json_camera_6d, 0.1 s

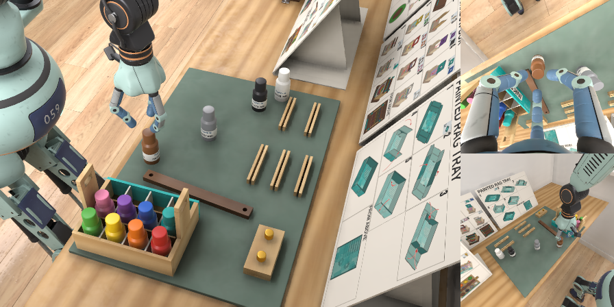R -170 -68 1036, -1 71 71, 97 -17 19, 37, tips 0 -26 146, 23 13 146, -23 13 147. Base. Camera 821, 2 -70 -72
{"arm": {"position": [-0.170, -0.068, 1.036], "rotation": [-0.255, -0.687, 0.680, 0.967, -0.173, 0.188], "gripper": 0.037, "thumb": [0.000, -0.026, 0.146], "index": [0.023, 0.013, 0.146], "middle": [-0.023, 0.013, 0.147]}, "base": [0.000, 0.000, 0.000]}

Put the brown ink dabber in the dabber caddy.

{"arm": {"position": [-0.169, -0.063, 1.045], "rotation": [-0.261, -0.693, 0.672, 0.965, -0.179, 0.189], "gripper": 0.037, "thumb": [0.000, -0.026, 0.146], "index": [0.023, 0.013, 0.146], "middle": [-0.023, 0.013, 0.146]}, "base": [0.000, 0.000, 0.000]}
